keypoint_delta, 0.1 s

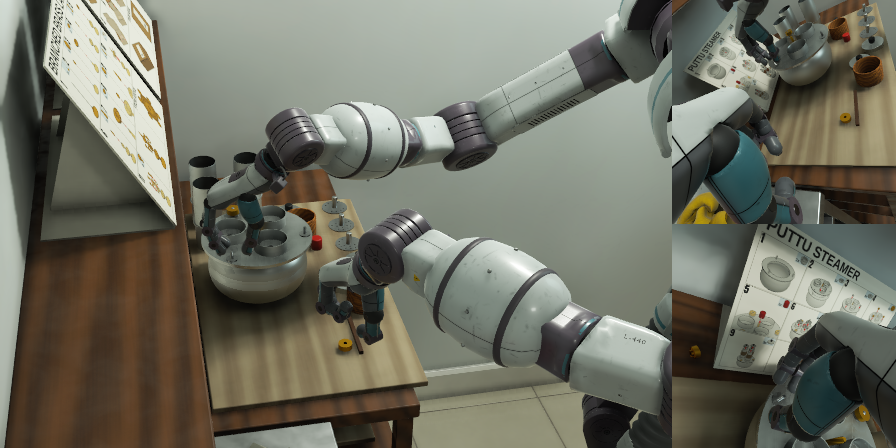R -182 1007 1582, 1 100 1, -97 1 24, 26, tips 21 35 153, 33 81 154, 9 81 154. L 27 969 1275, 0 100 0, 66 0 -75, 18, tips 24 -32 133, 25 -85 135, 9 -55 93. Base. Camera 1174, 0 52 85, 100 -1 0

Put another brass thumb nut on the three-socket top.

R501499505492501518507501478t500504500i500497500m500495500 L500499502503500496497500503t500499501i500499500m500500500 B500500500
